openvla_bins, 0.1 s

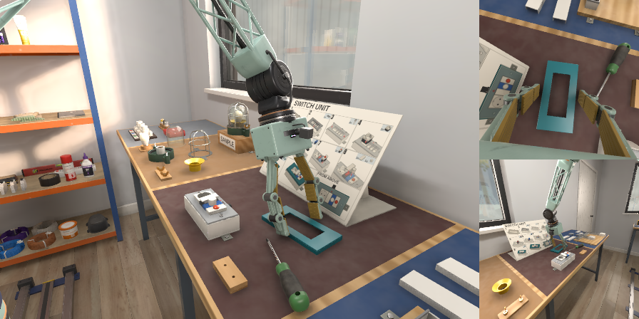R 146 145 671, 22 97 5, -81 21 -54, 106. Base. Camera 390, -3 -94 -33

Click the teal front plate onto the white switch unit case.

128 128 128 128 128 128 109 128 128 128
